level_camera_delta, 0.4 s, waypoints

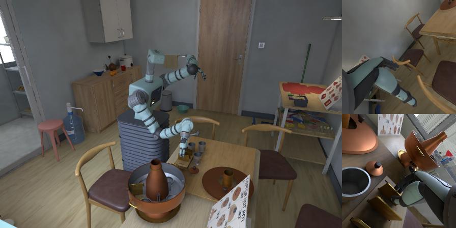R 73 823 1148, 0 100 0, -39 0 -92, 16, tips 12 25 104, 18 54 105, 4 54 105. L 261 531 1948, 0 100 0, -88 0 47, 81, tips 13 10 103, 18 -89 104, 3 -90 105. Base. Camera 1658, -1 42 91, 100 1 0

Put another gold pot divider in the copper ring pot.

R500502499500500500501t500500500 L500500500500500500500 B500500500
